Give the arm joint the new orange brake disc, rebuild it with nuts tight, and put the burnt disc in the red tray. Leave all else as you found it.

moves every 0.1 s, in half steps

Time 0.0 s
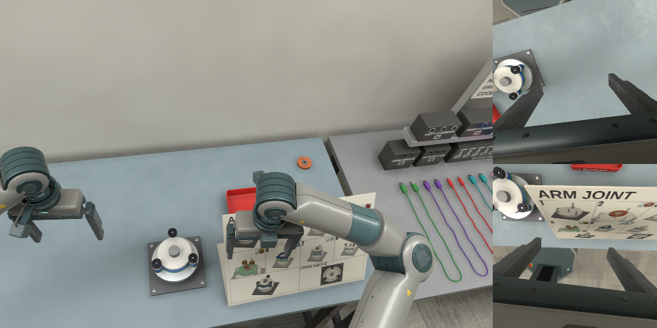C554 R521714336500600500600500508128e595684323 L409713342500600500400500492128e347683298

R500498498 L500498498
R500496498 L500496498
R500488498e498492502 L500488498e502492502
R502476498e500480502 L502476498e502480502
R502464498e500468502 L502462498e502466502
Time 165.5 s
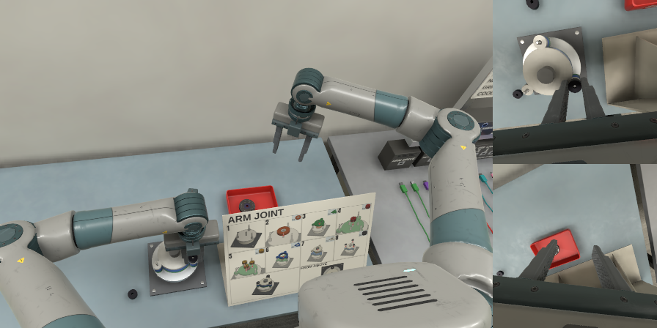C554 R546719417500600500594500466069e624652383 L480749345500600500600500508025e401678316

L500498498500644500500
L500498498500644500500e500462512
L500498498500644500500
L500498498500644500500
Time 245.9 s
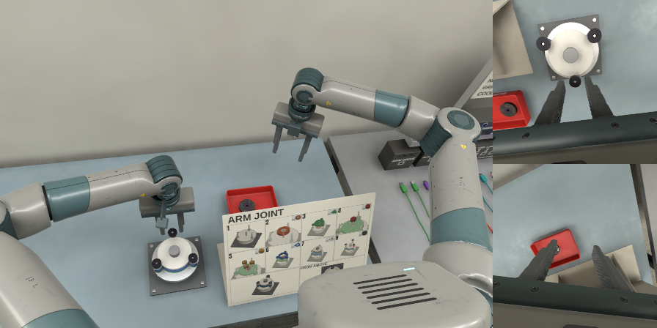C554 R546719417500600500594500466069e624651383 L464741363500600500402500481038e395656316

L505380446500428500500
L506402434500436500540
L505430438498452500540
L504462454498470500534
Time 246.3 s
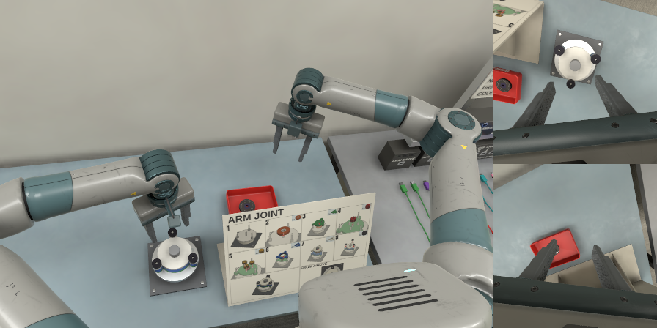C554 R546719417500600500594500466069e624651383 L465723353500600501417501444090e392647311

L503482474
L502494488
hold
hold
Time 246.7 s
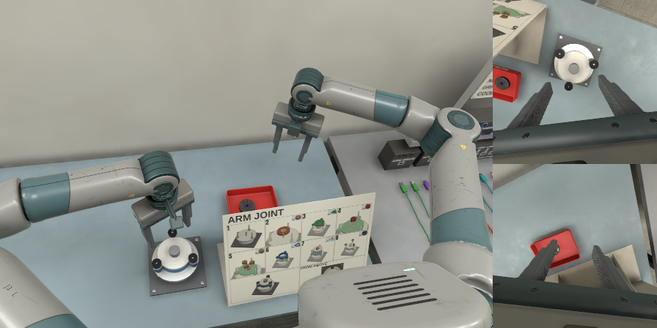C554 R546719417500600500594500466069e624651383 L466722351500600500419500441090e391646310

hold
hold
hold
hold
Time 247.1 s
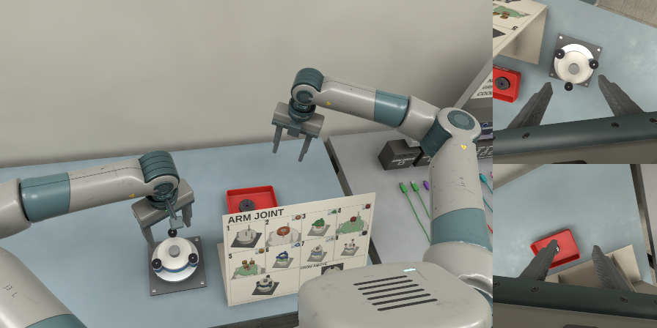C554 R546719417500600500594500466069e624651383 L466722351500600500419500441090e391646310

hold
hold
hold
hold
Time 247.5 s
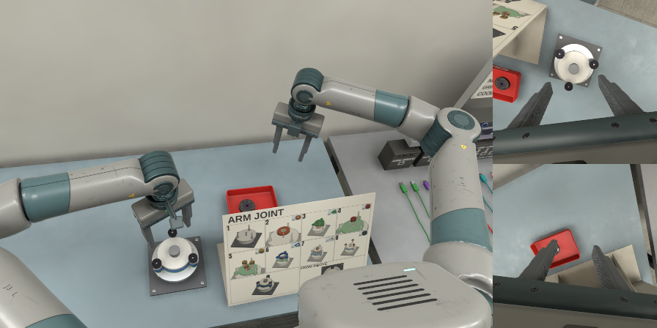C554 R546719417500600500594500466069e624651383 L466722351500600500419500441090e391646310

done
